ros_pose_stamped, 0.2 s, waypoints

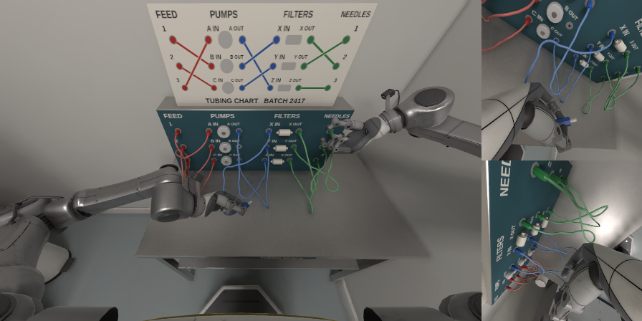R 540 -259 380, 9 100 0, 0 0 -100, 17, tips 16 27 122, 18 74 124, 7 47 80, -11 44 71. L 382 -18 208, -20 -94 -27, -74 -3 67, 2, tips 18 -39 121, 19 -64 124, 7 -49 68, -11 -47 60. Base. Head 0 46. Camera 135 -1 684, 69 0 -72, 0 -100 0
right_pose: {position: {x: 0.5399, y: -0.2594, z: 0.3805}, orientation: {x: -0.705, y: 0.032, z: -0.029, w: 0.708}}
right_gripper: {position: 0.0170}
right_thumb: {thumb_x: 0.0159, thumb_y: 0.0271, thumb_z: 0.1217}
right_index: {index_x: 0.0179, index_y: 0.0738, index_z: 0.1236}
right_middle: {middle_x: 0.0070, middle_y: 0.0467, middle_z: 0.0797}
right_ring: {ring_x: -0.0108, ring_y: 0.0438, ring_z: 0.0713}
left_pose: {position: {x: 0.3818, y: -0.0177, z: 0.2083}, orientation: {x: 0.697, y: -0.386, z: 0.174, w: 0.579}}
left_gripper: {position: 0.0015}
left_thumb: {thumb_x: 0.0178, thumb_y: -0.0386, thumb_z: 0.1207}
left_index: {index_x: 0.0186, index_y: -0.0636, index_z: 0.1238}
left_middle: {middle_x: 0.0070, middle_y: -0.0489, middle_z: 0.0676}
left_ring: {ring_x: -0.0108, ring_y: -0.0471, ring_z: 0.0597}
base: {forward: 0.0000, left: 0.0000, turn_left: 0.000}
head: {pan: 0.001, tilt: 0.802}

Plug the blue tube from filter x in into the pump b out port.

right_pose: {position: {x: 0.5394, y: -0.2597, z: 0.3805}, orientation: {x: -0.706, y: 0.034, z: -0.030, w: 0.707}}
right_gripper: {position: 0.0167}
right_thumb: {thumb_x: 0.0155, thumb_y: 0.0267, thumb_z: 0.1216}
right_index: {index_x: 0.0174, index_y: 0.0742, index_z: 0.1225}
right_middle: {middle_x: 0.0062, middle_y: 0.0469, middle_z: 0.0793}
right_ring: {ring_x: -0.0108, ring_y: 0.0439, ring_z: 0.0710}
left_pose: {position: {x: 0.4218, y: 0.0224, z: 0.2883}, orientation: {x: 0.681, y: -0.200, z: 0.202, w: 0.675}}
left_gripper: {position: 0.0000}
left_thumb: {thumb_x: 0.0202, thumb_y: -0.0622, thumb_z: 0.1110}
left_index: {index_x: 0.0241, index_y: -0.0396, index_z: 0.1079}
left_middle: {middle_x: 0.0070, middle_y: -0.0489, middle_z: 0.0677}
left_ring: {ring_x: -0.0107, ring_y: -0.0461, ring_z: 0.0598}
base: {forward: -0.0003, left: 0.0000, turn_left: 0.000}
head: {pan: -0.007, tilt: 0.800}
